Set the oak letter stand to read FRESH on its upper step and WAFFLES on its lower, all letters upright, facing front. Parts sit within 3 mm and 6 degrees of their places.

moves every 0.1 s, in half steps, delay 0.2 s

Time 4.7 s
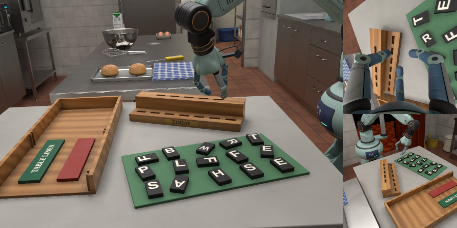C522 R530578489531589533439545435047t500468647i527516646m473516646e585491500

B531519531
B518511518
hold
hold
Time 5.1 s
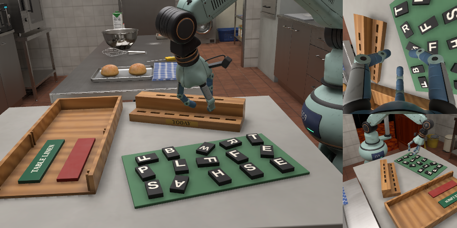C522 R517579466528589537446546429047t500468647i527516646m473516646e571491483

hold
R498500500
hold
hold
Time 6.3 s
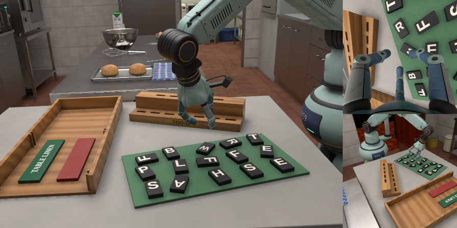C522 R518596467528589536446546430047t500468647i527516646m473516646e567499481

R500538500
R500522500
R500512500
hold
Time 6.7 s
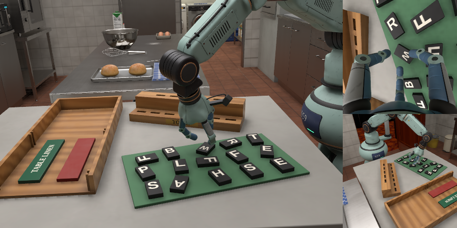C522 R518605467528589536446545429047t500468647i527516646m473516646e565503480

hold
hold
R500516500
R500530498500502500500
R500534498
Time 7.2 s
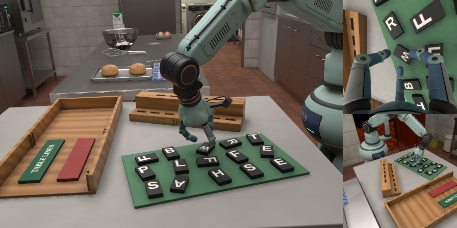C522 R518606467528589536446545429047t500468647i527516646m473516646e565504480

R500530500
R500522500
R500514500
R500508500
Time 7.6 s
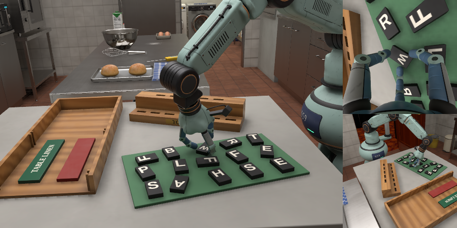C522 R518613467528589536445545430047t500468647i527516646m473516646e563508479

hold
R502506502
Ri501503501m499503501
Rt500505500i496500501m503500501
R502502502m504500501
R502500502t500502499i499501500m501501500
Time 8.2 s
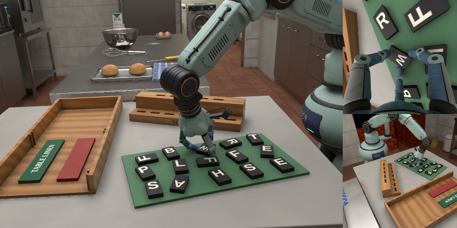C522 R518614467528589535445545429045t500469647i527514646m473514646e563508479

Rt500501499i499501499m502501499
Rt500501500i498500500m502500500
R500500500m503500501
Ri497499501
R500498500i497499500m503500500
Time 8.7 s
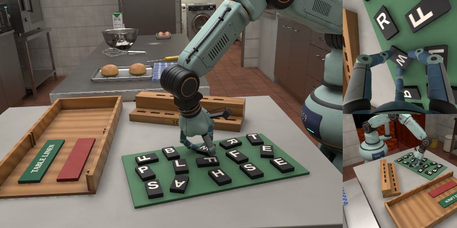C522 R518613467528589535445545430040t500473646i525514647m475514647e563508479

R500492500i496499500m503500500
R503482504500500502500m504500499
R505472507498500504500
R510464513491500507500i496500499m504499499
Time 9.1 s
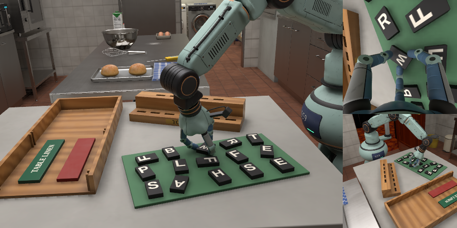C522 R518612467528589535445545430040t500474647i525513647m475514647e563508479

R514462518485500510500i495500498m504499499
R516466520473500519500m505499499
R516472518467500526500
R514470516467500526500
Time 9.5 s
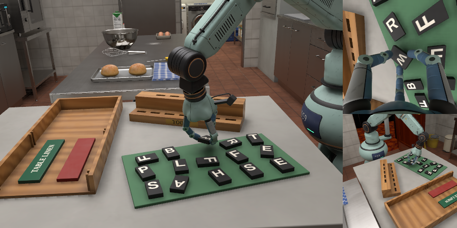C522 R521604470519595524441530425039t500474647i524514647m475514647e570491486

R510466513469500522500i495499498m506499498
R503476506482500514500
R500492502
Ri494499499m506499498
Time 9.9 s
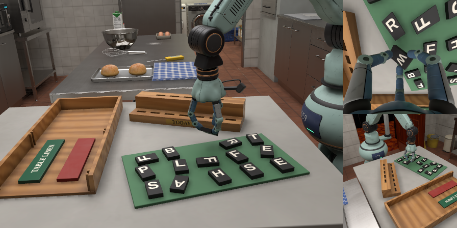C522 R522598472503600504439505421039t500474647i524514647m476514647e579477495

hold
Rm506499498
hold
Ri493498498m506499498
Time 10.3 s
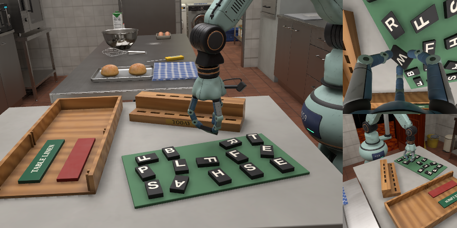C522 R522599472503600504439505421039t500474647i524514647m476513647e579477495

R500502500
R496518498496500501500m507499498
R495534495494500503500i492498498
R493536495496500503500i492498497
R495530495496500503500
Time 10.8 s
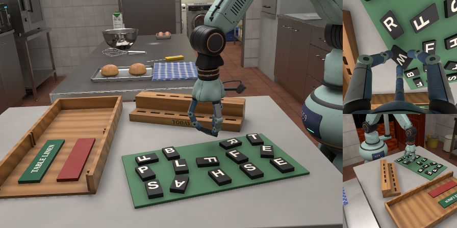C522 R522602472502600502439502421039t500474647i524513647m476513647e577479495

R498522498
R500518500500500500500
R497514496506500497500m508499497
R493512491511500491500i492499498
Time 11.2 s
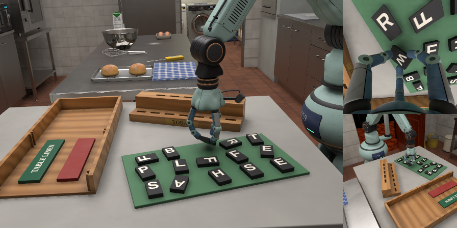C522 R521608471500600500439500421038t500474647i524513647m476513647e575481494

R491512489513500490500m508500497
R491510489515500490500
R493510491516500488500
R493510491516500488500i491500498
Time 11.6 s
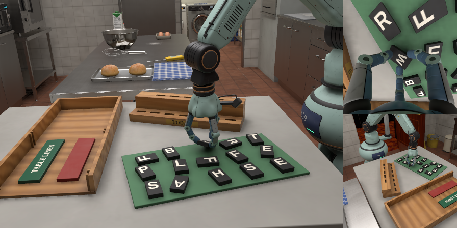C522 R519610469507599510439512422038t500474647i524513647m476513646e571487489

R493510493515500490500m509499498
R495510493513500490500
R497510494513500490500i491499497
R497508496511500491500
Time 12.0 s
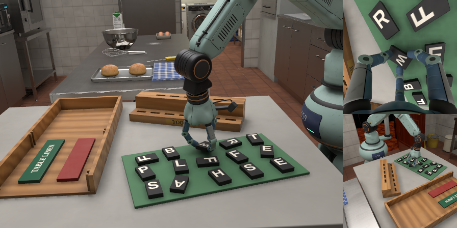C522 R518612468515597519440524424039t500474647i524514647m476513646e568493486

R499506496509500495500
R498504498504500497500
R500502500502500498500m510499498
hold
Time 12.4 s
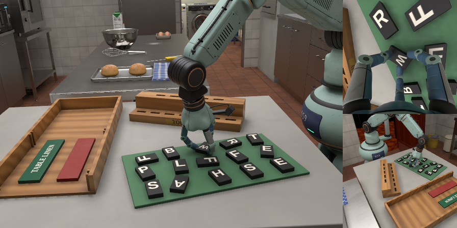C522 R518613467520594526442533426038t500474647i523513646m476514647e566500482

R500500500i491499498
Rm510499497
Rt500495500i495502498m506502498
Ri495502498m505503498
Ri496502498m504503498
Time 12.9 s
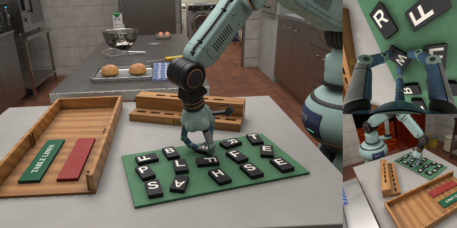C522 R518613468521594527442534426039t500474647i524514647m476513647e565501482

Ri496501498m504502498
Ri497500498m503501498
hold
Ri498500499m502500499
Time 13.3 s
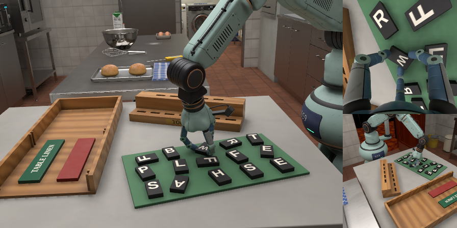C522 R518613468521594527442534426044t500469647i525516646m476517646e565501482

hold
Ri499500500m501499500
Ri499499500
Rm500499500
Ri500499500
